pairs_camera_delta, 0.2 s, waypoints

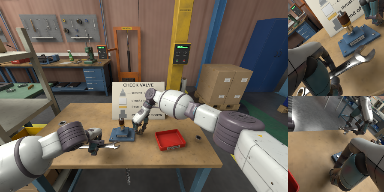R -24 233 757, -1 88 47, -82 26 -50, 6, tips 22 40 152, 24 77 154, 9 56 78. L -256 283 623, -5 87 48, 6 49 -87, 6, tips 25 -39 133, 26 -77 135, 9 -55 79. Base. Camera 593, 0 -88 -47

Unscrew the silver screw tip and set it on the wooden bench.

R: position x=+0 y=+6 z=+3 rotation rx=+0.2 ry=-0.1 rz=-0.1 grip=-6 thumb thumb_x=+5 thumb_y=+26 thumb_z=-10 index index_x=+4 index_y=-25 index_z=-10 middle middle_x=+0 middle_y=+1 middle_z=+0 | L: position x=+0 y=-1 z=+0 rotation rx=+0.2 ry=+0.8 rz=+0.3 grip=-6 thumb thumb_x=+1 thumb_y=-10 thumb_z=-4 index index_x=+2 index_y=+10 index_z=-4 middle middle_x=+0 middle_y=+0 middle_z=+0 | base forward=+0 left=+0 turn_left=+0.0
